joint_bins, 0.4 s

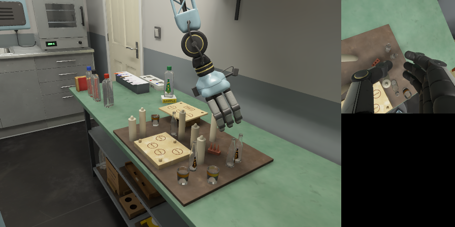R joints 36 62 -13 102 18 -8 80, 543 -572 202, 15 -43 -89, -75 -63 18, 28, tips 0 -26 176, 30 24 178, 0 24 178, -30 24 178. Torso joints 852. Base. Camera -187 -835 550, 76 51 -40, 57 -82 2

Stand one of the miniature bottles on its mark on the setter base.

129 134 129 122 129 128 128 48 128 128 128 128 128 128 128 128 128 128 128 128 128 128 128 128
